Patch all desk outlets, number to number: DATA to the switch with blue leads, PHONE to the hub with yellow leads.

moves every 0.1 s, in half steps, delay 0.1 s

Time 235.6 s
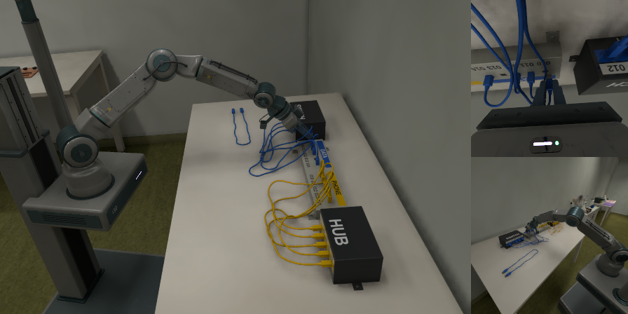C532 R554687567567574501498500600013e432610570

hold
hold
hold
hold
R496502498499496498500
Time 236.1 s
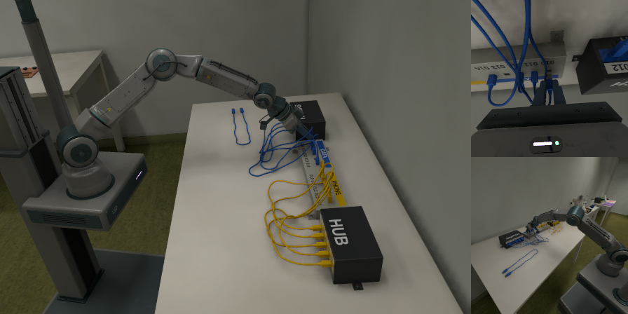C532 R554687566567574501498500600013e432610569

R495504497496494498500
R497508497496496498500
R498516501
R500526500
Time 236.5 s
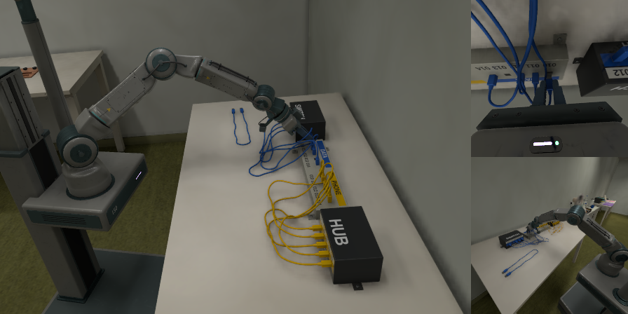C532 R553688566568574502495502600013e432609568

R502526499500500503500
R500524497
hold
hold
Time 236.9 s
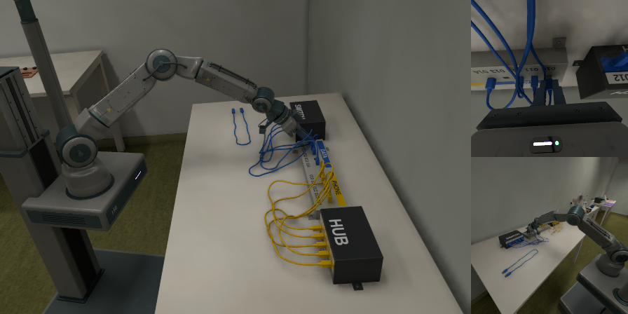C532 R553690566569573502495502600013e433610568

R503532497501500492500
R503540497502500477500
R504542499502500475500
R502540499
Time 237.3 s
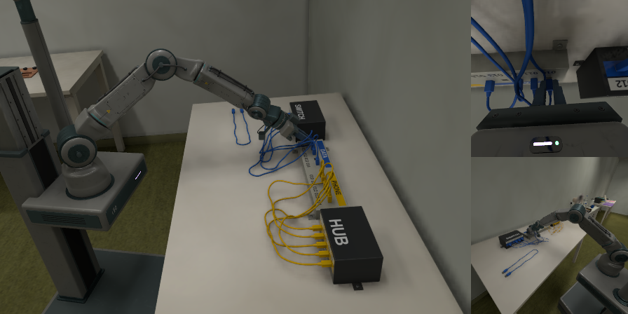C532 R553691566578563502496501600013e433608563

R502546499
R502552499498498510500
R502556499
hold
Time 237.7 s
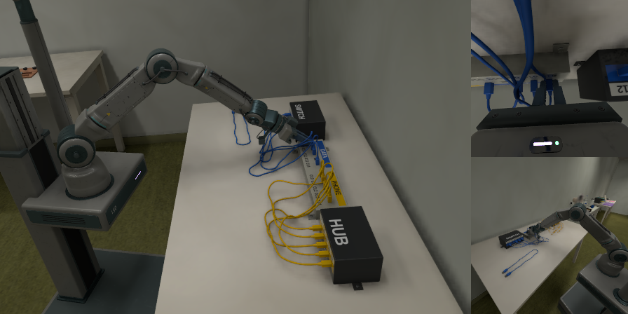C532 R554692566581559502496502600013e435607556

R499544498
R499522498499500506500
R499504498501500502500
R499500498
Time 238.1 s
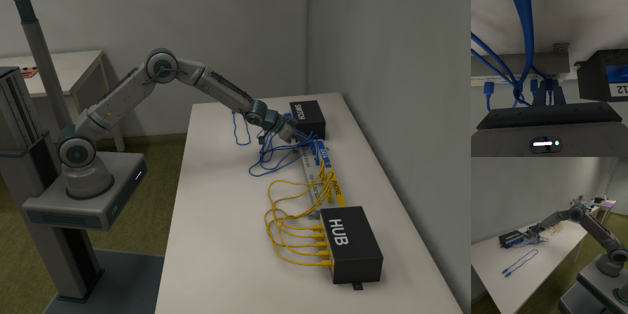C532 R554692566581559502496502600013e435606556

hold
R499500498500500500500
hold
R499500498500500500510
hold
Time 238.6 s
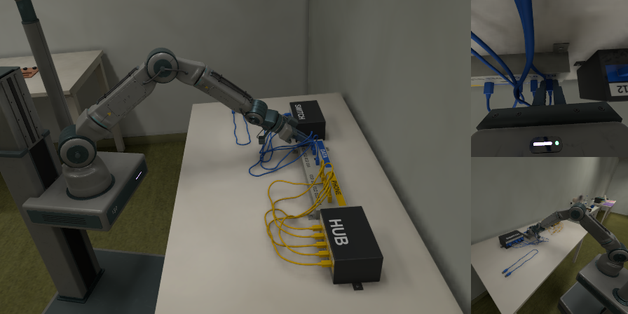C532 R554692566581559502496502600013e435606556

hold
hold
R494496499
R469478500
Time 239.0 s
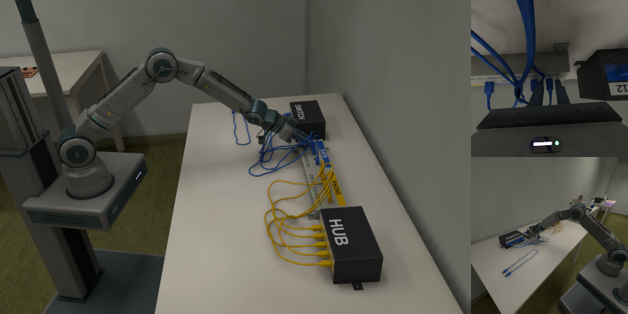C532 R553692566581559502496502600023e435606556

R446452503500498500500
R436420511500490503500
R439406527501480507507
R444416557499468511500
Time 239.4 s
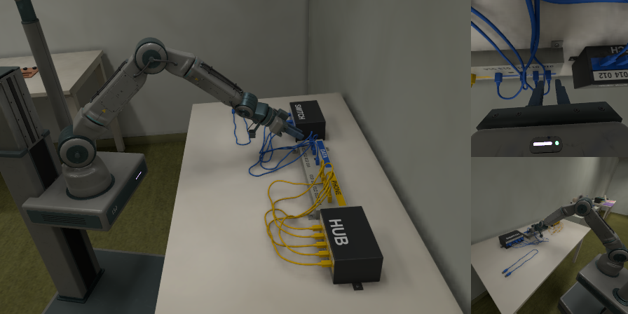C532 R544682567580559504493502600023e426595553

R447442586497458515500
R446478607496450517500
R443504613494446515500e500496484
R442514615493442516500e510508497
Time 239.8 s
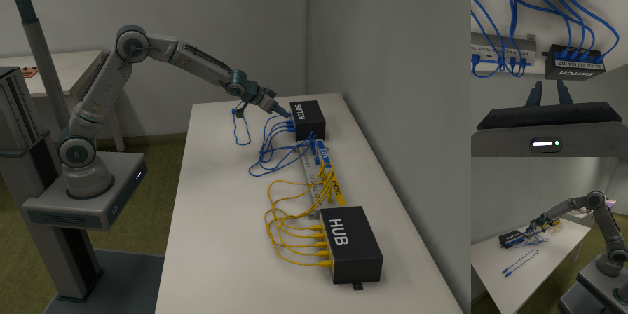C532 R532669584570567526464502593030e417585549

R441518619490440516500
R440520615487440516500
R440520615486440514500
R442520615485440513500
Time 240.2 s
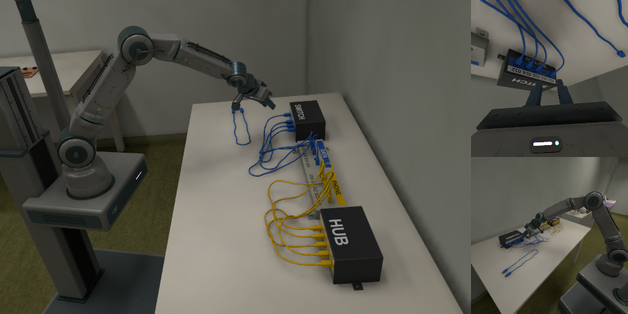C532 R519673609545577546428502569030e420588551

R441520614483440511500
R441518614484442508500
R441520614485446507500
R443530613485450504500
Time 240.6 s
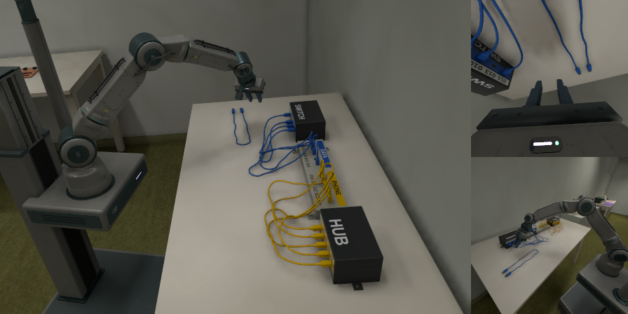C532 R506677634517585550405501531030e425597561

R446540604486454502500
R455552587488462502500
R467558564491470502500
R481552539494484499500
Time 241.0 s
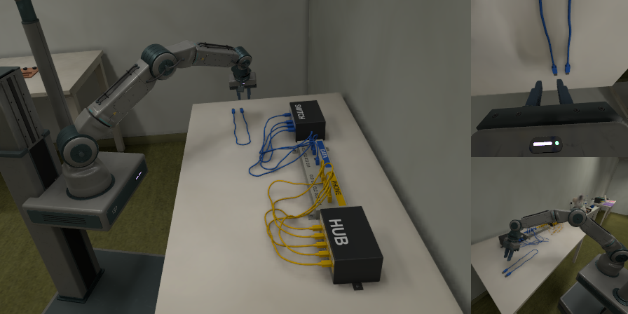C532 R494685656499590543400500497030e429611576

R488540523499494498500
R495520509
hold
hold
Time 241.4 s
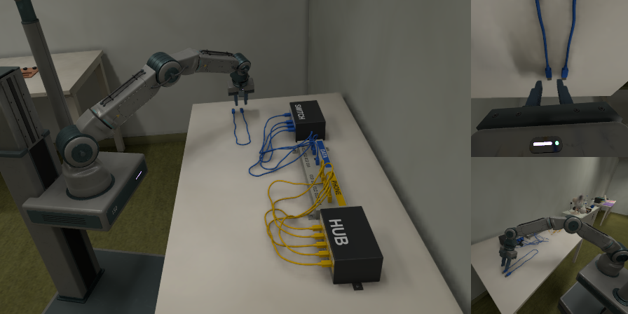C532 R491694662495591541401500489030e430618581

hold
hold
R500502500
R500518500
R500536500500498500500
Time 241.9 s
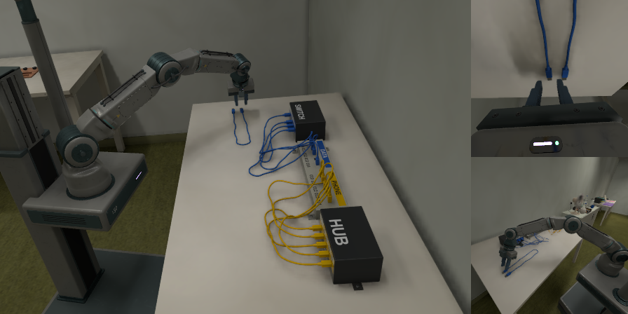C532 R491694662495591541401500489030e430618581

R501538502
R500530500
R500518500
R500510500
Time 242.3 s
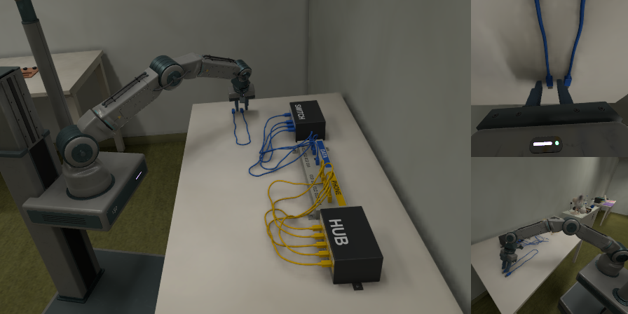C532 R491701662495591541401500488030e432622582

R500506500
R499502498498500501470
hold
R500500500500500500500
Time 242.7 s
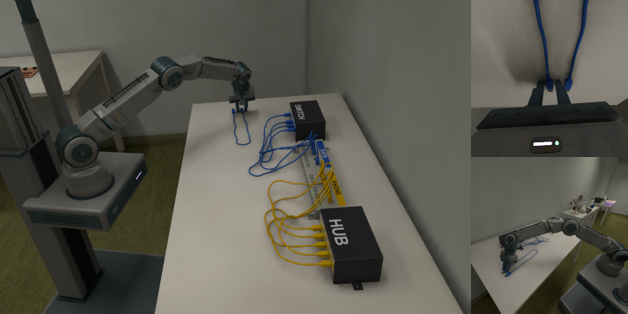C532 R491703662495591540401500488013e432623582

hold
R500496500
R505470493500504500500
R513438484500512500500
R521418469500530500500
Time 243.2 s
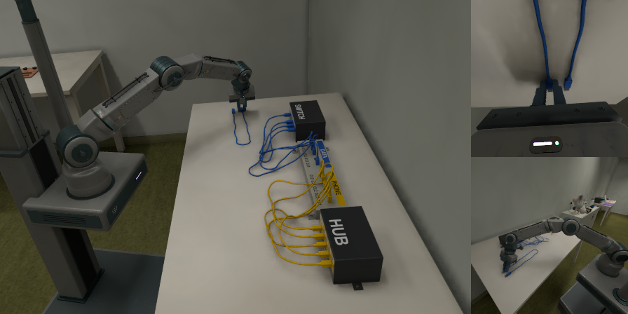C532 R492701662495591540401500489013e432621581

R528420456500548500500e466428481
R538434445500558500500
R542454441500562500500
R546476443500562500500
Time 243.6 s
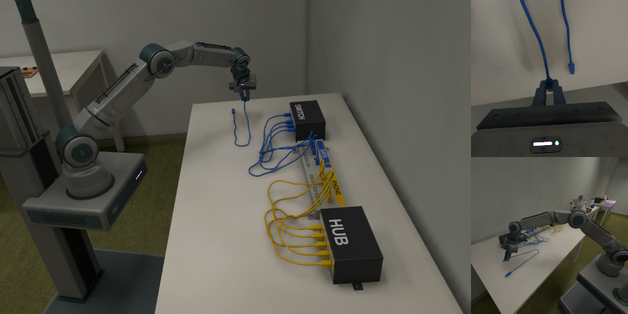C532 R498684653508591540402499521013e426608577

R545484445499560498500
R546490446499560498500
R546490449500560497500
R547490448502560499500
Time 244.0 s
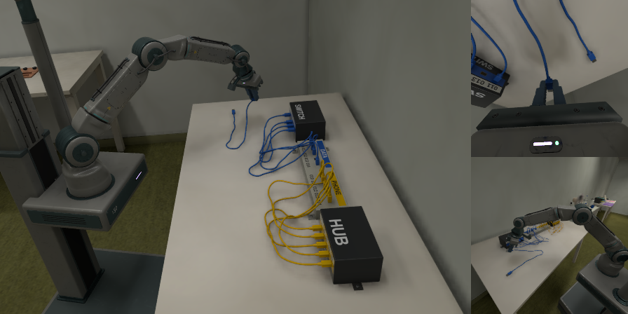C532 R508680641525591532421500562013e421602577

R549490449500562500500
R553492448500562500500
R556494448499560498500
R559506443499560498500
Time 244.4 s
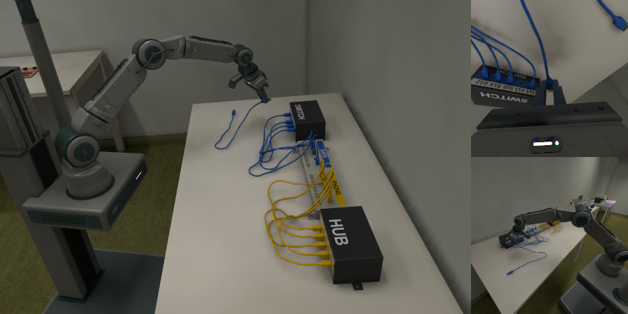C532 R519679630536591518457499590013e420604581

R559524443500556500500
R546550459502540499500
R526564475502522499500
R511558491
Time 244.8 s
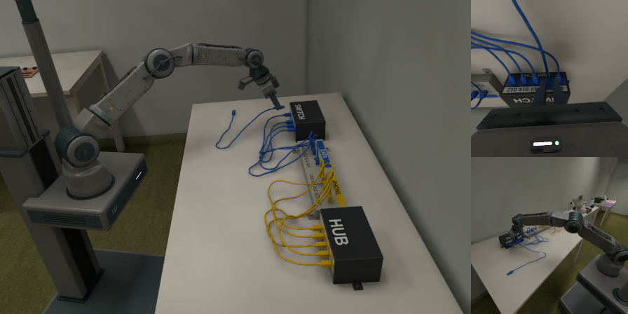C532 R531684619540592503494500600013e426615584

R503544497
R500524500500500500500
hold
hold
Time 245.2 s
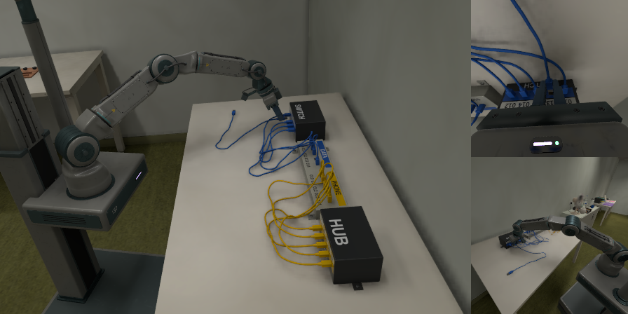C532 R532694618541591501498499600013e428620585

hold
hold
R508500501500502503500
R518500500498502504500
R520502499
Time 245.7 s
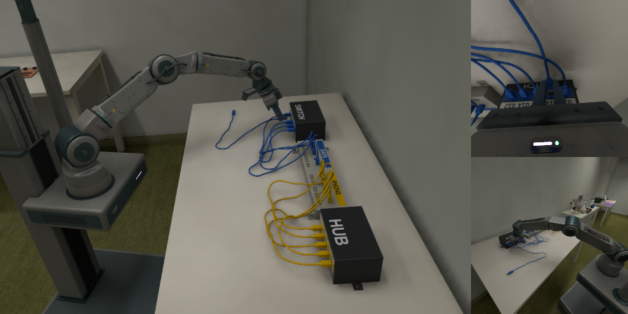C532 R533694618540592501499500600013e429621585

R520500499
R520498499502500499500
R523500499500500497500
R516500497500500497500
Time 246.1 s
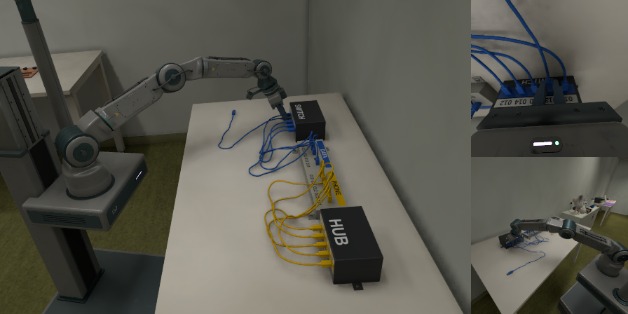C532 R537694618539592500499500600013e434628583

hold
hold
R516500497501500494500
R523500494499500493500
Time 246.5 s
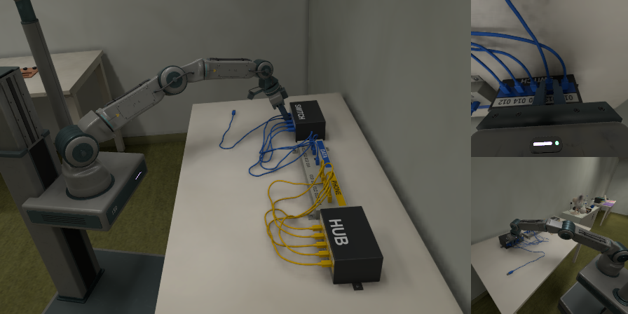C532 R538694618539592501499500600013e435630583

R528500493501500492500
R532502492500500490500
R535502492500500490500
R534500490
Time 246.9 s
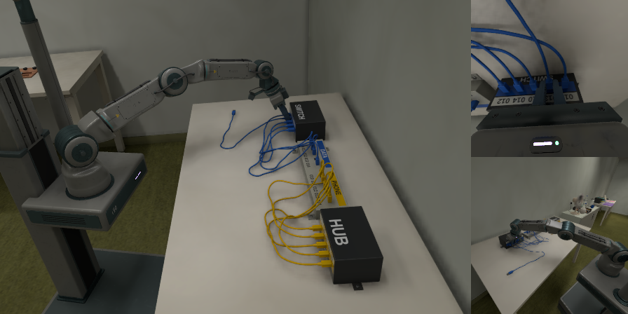C532 R539694618541591501499500600013e435631583

R531500490501500492500
R529500491
R516500494501500494500
R502500496500500500500
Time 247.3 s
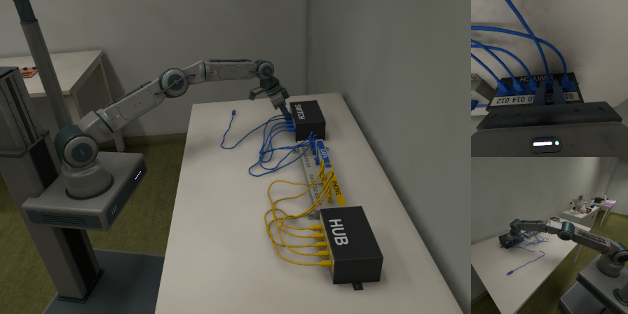C532 R539694618540591501499500600013e436632582

R501500494
R501500494
R502500496
hold
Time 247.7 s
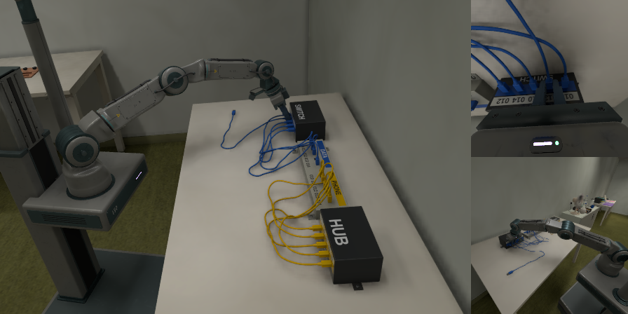C532 R539694618540591501499499600013e435630583

hold
R500500500500500500500 B500500500
hold
hold
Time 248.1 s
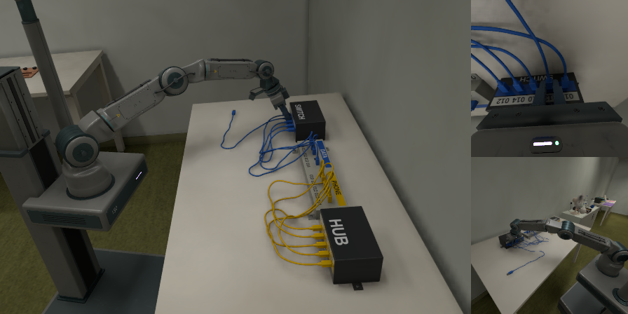C532 R539694618540592501499499600013e435630583

hold
R500500500 B500500500
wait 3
R502500499500500500510
hold
hold
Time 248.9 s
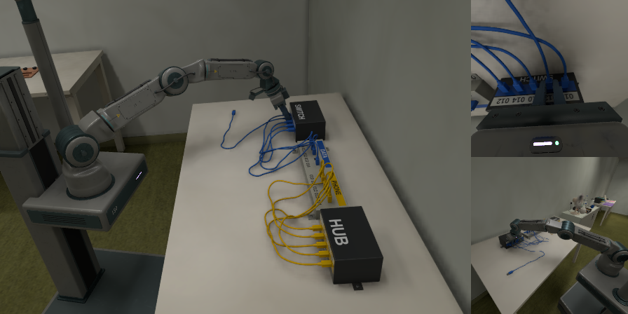C532 R539694618540591501499499600013e435630583

hold
hold
R485480497
R464448494
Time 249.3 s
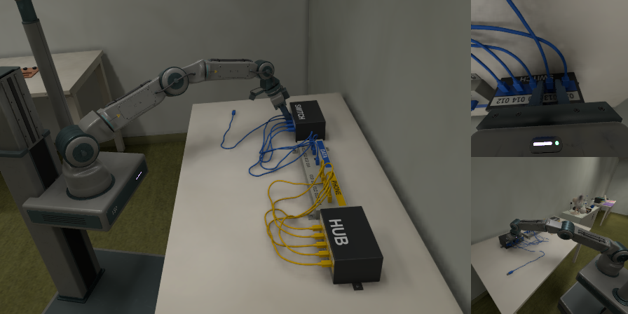C532 R539694618540592501499499600023e435631582

R436424498499508506500
R415428508500522516507
R406452518502536527500
R405476524505546535500
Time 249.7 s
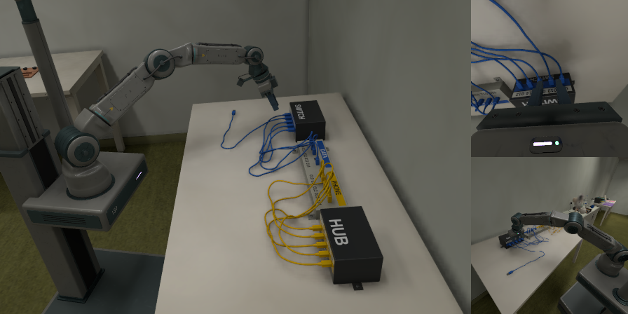C532 R525680619533594498509499600030e426615585

R415496526509552536500
R425502529512554537500
R433504532516552538500
R440504534519552536500
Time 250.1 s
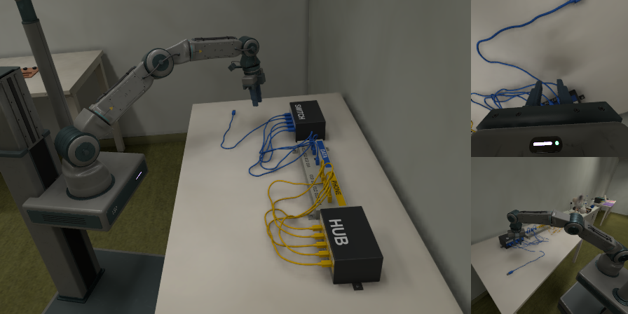C532 R507678625506600498545499589030e424615587

R445504538524554532500
R452502542527554530500
R462502545530552527500
R467502548532552526500
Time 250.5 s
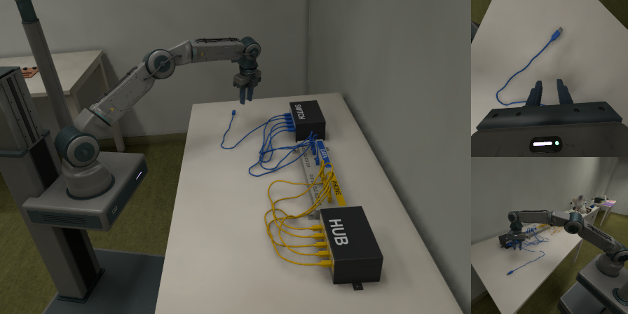C532 R496679634486597517576500565030e426615584

R467504551535550520500
R471506553537550516500
R472512554537552513500e468452490
R472520554539552509500e465454490
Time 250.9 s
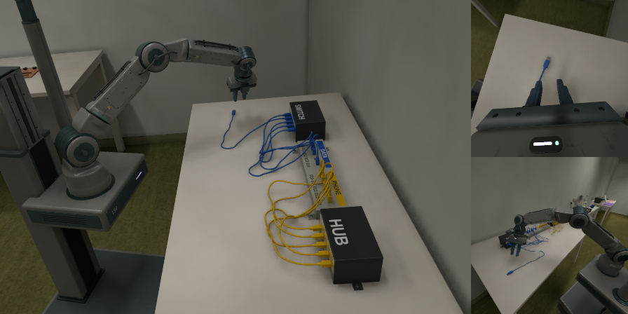C532 R490680645484586548595500531030e422606581

R471532553539550504500
R473544549538548502500
R479550538527538501500
R485546526513520500500
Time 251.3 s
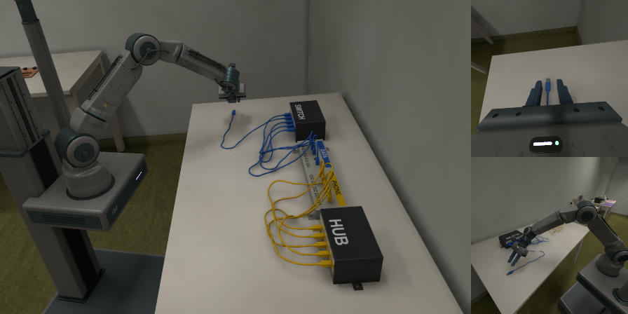C532 R484688656503569572600501494030e417598578

R492530515504506499500
hold
hold
hold
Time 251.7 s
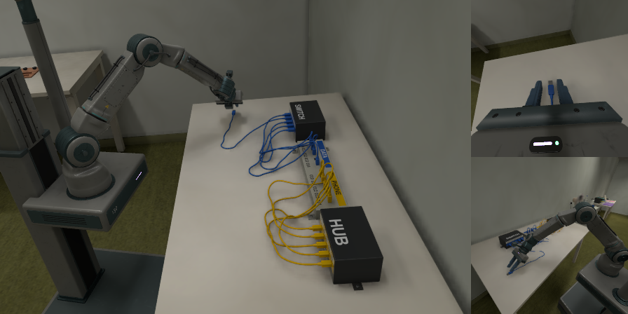C532 R482693659508567574599501489030e418600578

hold
R502520499
R502540499500500497500
R503542500
R500528500
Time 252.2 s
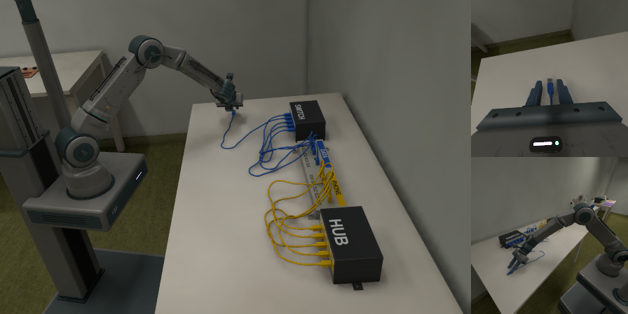C532 R482697659508567574599500489030e420602578

R500518500
R500512500
hold
R499500498500500500470
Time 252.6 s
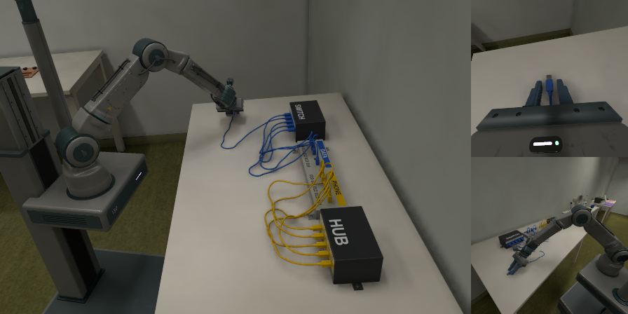C532 R483702659509567574599500489030e422604579

hold
R500500500
hold
R499494498
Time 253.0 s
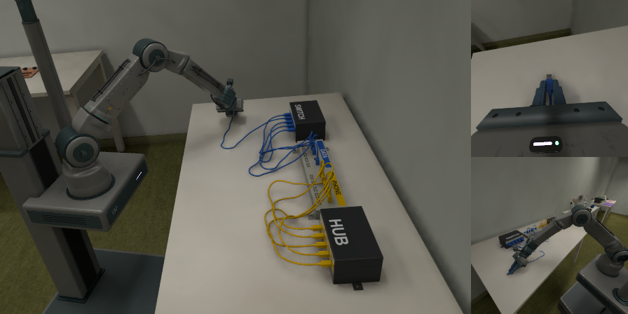C532 R482702659509567574599499489013e422604579

R498464494498498501500
R493430485496494501500e468460496
R484408462487486500500e453444490
R472408435480478501500
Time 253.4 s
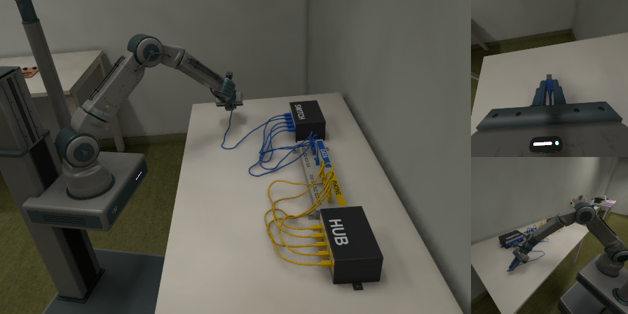C532 R481692656506569573600500492013e419600578

R462432407474474500500
R453462391472470500500
R448484384470468499500
R451494382469468497500
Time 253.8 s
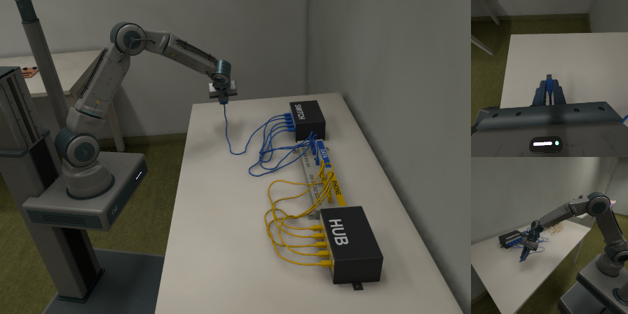C532 R473679636493581559599499513013e409587572

R456494381468466493500
R466492378467462491500
R487490375467462488500e473480483
R509488376466462487500
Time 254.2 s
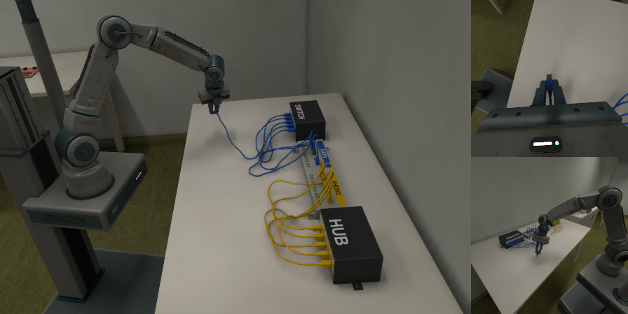C532 R465678611487592536593499538013e401580565

R527484379466460484500
R541480380468460480500
R547480381471460477500
R546482384472460476500
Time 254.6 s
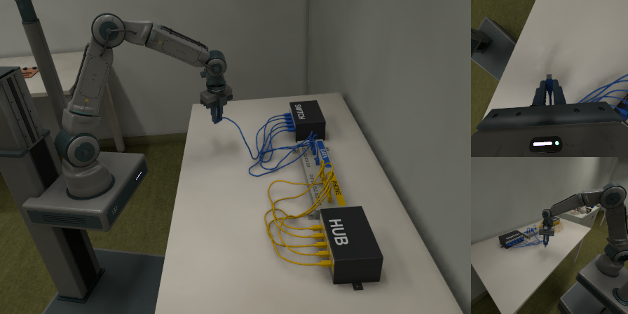C532 R471674585493599510578499563013e398577561

R548482382473460473500
R552482387474460472500
R563480398479460471500
R581480412480462470500
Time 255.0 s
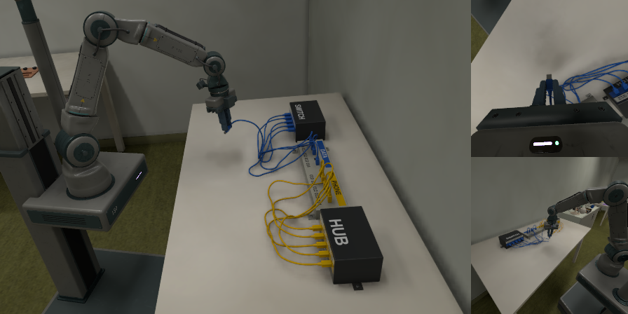C532 R482670561513599492556499583013e395574556

R600482435483462470500
R613484458487462469500
R623484473489464468500
R624482480492466468500
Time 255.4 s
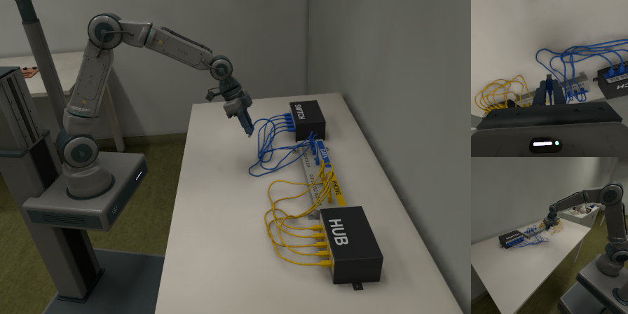C532 R504666548537592489530500595013e400575552

R625484485493468470500
R627488483496470470500
R624506483498470473500
R615528485501472476500
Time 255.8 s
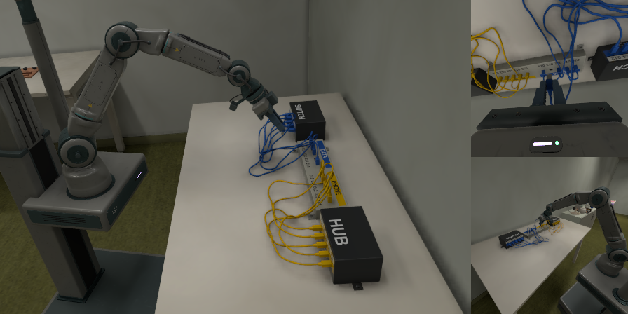C532 R530663544557582495508500600013e412581548

R584564488500482482500
R547590494501490489500
R521588503502494493500
R507572502
